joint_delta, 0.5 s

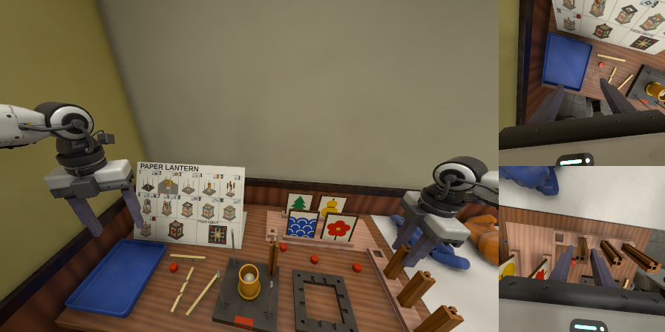R joints 102 96 -106 107 -92 87 -55, 337 -510 922, 0 0 -100, -92 39 0, 38. L joints 119 29 -123 78 -61 80 -140, 540 200 1026, 0 0 -100, 0 -100 0, 80. Torso joints 379. Base. Camera 157 -25 1374, 83 -23 -50, -27 -96 0

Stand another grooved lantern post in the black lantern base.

R500500500500500500500487 B500500500
